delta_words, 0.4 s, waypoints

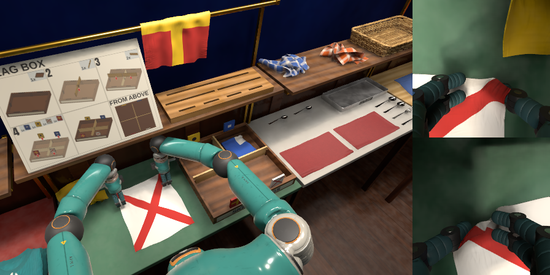R -178 994 706, -2 100 0, 47 1 -88, 22, tips 0 -19 144, 12 20 145, -12 19 145. L -360 995 607, 0 100 1, -47 -1 88, 36, tips 0 27 146, 12 -26 147, -12 -26 147. Base. Camera 1795, 1 71 70, 100 -2 0

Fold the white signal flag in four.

R left 1 up 13 away 1 open 3t500498501i500500501m500500501 L up 14 away 2 close 1t500500500i500500500m500499500 B500500500
